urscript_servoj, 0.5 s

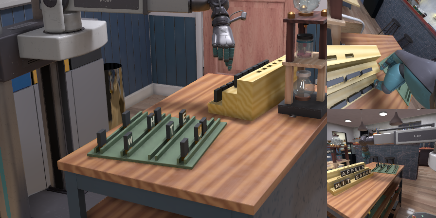R joints -10 88 135 -33 -78 79, 716 29 168, 0 5 -100, 44 -90 -4, 16, tips 15 23 122, 15 72 123, 6 36 87, -9 31 78, -19 32 70. Torso joints 700. Camera 1322 -1745 664, -42 85 -33, 90 42 -5
servoj([-0.1822, 1.5272, 0.135, -0.5842, -1.3645, 1.3777])
rq_move(211)
set_thumb([0.015, 0.023, 0.122])
set_index([0.015, 0.072, 0.123])
set_middle([0.006, 0.036, 0.087])
set_ring([-0.009, 0.031, 0.078])
set_little([-0.019, 0.032, 0.070])
set_torso([0.700])

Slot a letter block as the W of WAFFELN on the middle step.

servoj([0.0333, 1.5267, 0.142, -0.5967, -1.6071, 1.7160])
set_thumb([0.015, 0.024, 0.122])
set_ring([-0.009, 0.031, 0.077])
set_little([-0.018, 0.033, 0.070])
